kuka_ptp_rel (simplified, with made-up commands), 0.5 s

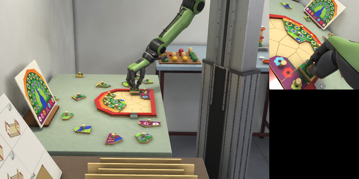R joints -38 19 89 -5 23, 226 -282 828, 15 1 -99, 99 -8 14, 4, tips 15 35 124, 25 54 126, 6 54 125, -10 42 58. Torso joints 935. Base. Camera 1069 1148 1404, -48 -81 -34, -86 50 1

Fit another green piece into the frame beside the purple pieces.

PTP_REL {A1 1.03, A2 -0.72, A3 -2.81, A4 1.84, A5 -1.09}
GRIP(0.0)
